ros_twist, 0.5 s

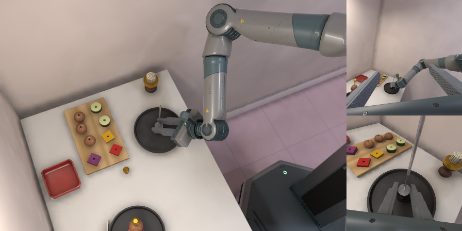R 538 -503 47, 40 -64 -66, -85 -53 0, 31. L 428 96 524, 12 -99 -7, -91 -14 38, 128. Camera 859 -3 1285, -28 -37 -89, -86 50 6

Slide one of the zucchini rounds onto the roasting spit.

right_twist: {linear: {x: -0.004, y: 0.008, z: 0.008}, angular: {x: 0.01, y: 0.00, z: 0.01}}
right_gripper: {position: 0.046}
left_twist: {linear: {x: 0.000, y: -0.001, z: 0.000}, angular: {x: 0.00, y: 0.00, z: 0.00}}
left_gripper: {position: 0.128}
